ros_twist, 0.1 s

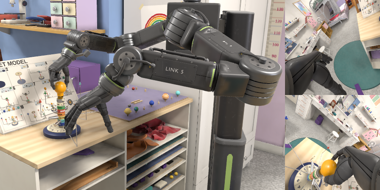R 550 7 197, 0 0 -100, 66 75 1, 27, tips 9 11 104, 16 63 105, 5 38 59, -8 35 52, -18 34 48. L 287 471 216, 0 0 -100, -99 -17 0, 81, tips 13 10 103, 18 -89 104, 3 -90 105, -11 -90 102, -24 -88 86. Base. Camera 57 1223 525, 13 -95 -27, -99 -14 2

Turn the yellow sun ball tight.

right_twist: {linear: {x: 0.000, y: 0.000, z: 0.000}, angular: {x: 0.00, y: 0.00, z: 0.00}}
right_gripper: {position: 0.028}
right_thumb: {thumb_x: -0.017, thumb_y: -0.070, thumb_z: 0.006}
right_index: {index_x: -0.005, index_y: 0.065, index_z: 0.009}
right_middle: {middle_x: 0.000, middle_y: 0.000, middle_z: 0.000}
right_ring: {ring_x: 0.000, ring_y: 0.000, ring_z: 0.000}
right_little: {little_x: 0.000, little_y: 0.000, little_z: 0.000}
left_twist: {linear: {x: 0.000, y: 0.000, z: 0.000}, angular: {x: 0.00, y: 0.00, z: 0.00}}
left_gripper: {position: 0.081}
left_thumb: {thumb_x: 0.000, thumb_y: 0.000, thumb_z: 0.000}
left_index: {index_x: 0.000, index_y: 0.000, index_z: 0.000}
left_middle: {middle_x: 0.000, middle_y: 0.000, middle_z: 0.000}
left_ring: {ring_x: 0.000, ring_y: 0.000, ring_z: 0.000}
left_little: {little_x: 0.000, little_y: 0.000, little_z: 0.000}
cmd_vel: {linear: {x: 0.000, y: 0.000}, angular: {z: 0.00}}
